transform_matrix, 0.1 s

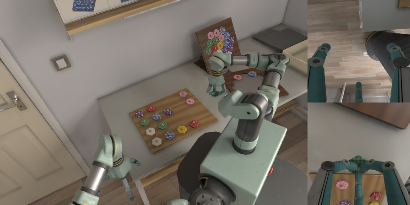R 341 -476 862, 0 0 -100, -59 81 0, 8, tips 0 -12 132, 10 5 132, -11 6 132. L 375 252 959, 0 0 -100, 0 -100 0, 142, tips 0 82 147, 71 -41 147, -71 -41 147. Base. Camera -57 435 1781, 51 -50 -70, -78 -61 -14
right matrix: -0.810 -0.587 -0.002 0.341 -0.587 0.810 0.003 -0.476 0.000 0.004 -1.000 0.862; gripper: 0.008; thumb: 0.000 -0.012 0.132; index: 0.010 0.005 0.132; middle: -0.011 0.006 0.132
left matrix: 1.000 0.000 -0.001 0.375 0.000 -1.000 -0.002 0.252 -0.001 0.002 -1.000 0.959; gripper: 0.142; thumb: 0.000 0.082 0.147; index: 0.071 -0.041 0.147; middle: -0.071 -0.041 0.147
base: 0.000 0.000 0.000

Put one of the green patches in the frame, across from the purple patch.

right matrix: -0.749 -0.662 -0.004 0.312 -0.662 0.749 0.000 -0.544 0.003 0.003 -1.000 0.862; gripper: 0.000; thumb: 0.000 -0.007 0.129; index: 0.003 0.002 0.127; middle: -0.003 0.002 0.127
left matrix: 1.000 0.000 0.000 0.375 0.000 -1.000 -0.001 0.252 0.000 0.001 -1.000 0.959
